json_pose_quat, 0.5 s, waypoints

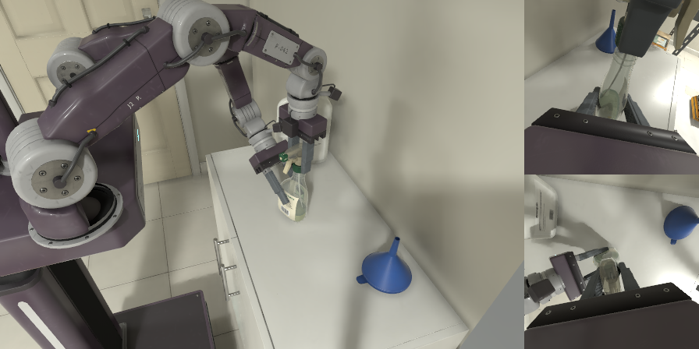R 523 -38 994, 0 0 -100, 34 -94 0, 34. L 516 -20 875, 27 -72 -64, -93 -36 0, 50. Camera 247 -672 1529, 21 74 -64, 96 -29 -3
{"right": {"position": [0.523, -0.038, 0.994], "rotation": [0.001, -0.985, -0.172, 0.000], "gripper": 0.034}, "left": {"position": [0.516, -0.020, 0.875], "rotation": [0.242, 0.745, -0.513, 0.350], "gripper": 0.050}}

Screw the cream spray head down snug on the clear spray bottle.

{"right": {"position": [0.522, -0.038, 0.994], "rotation": [0.000, -0.940, 0.342, 0.003], "gripper": 0.024}, "left": {"position": [0.516, -0.020, 0.874], "rotation": [0.240, 0.746, -0.513, 0.350], "gripper": 0.039}}
